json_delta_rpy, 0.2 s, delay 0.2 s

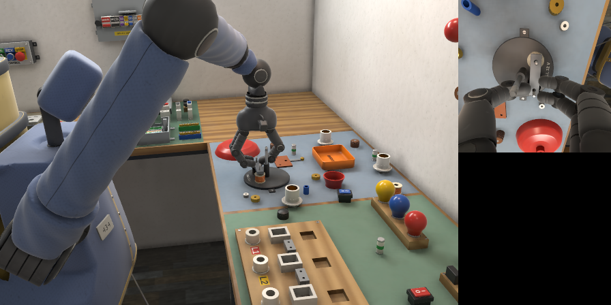R 550 146 42, -2 -1 -100, -99 -13 2, 11, tips 0 -18 158, 15 16 159, -15 16 159. Base. Camera 509 -975 571, -3 92 -40, 100 1 -4

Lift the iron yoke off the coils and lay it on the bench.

{"arm": {"position": {"x": -0.2, "y": 0.3, "z": 9.7}, "grip": 0.00}}
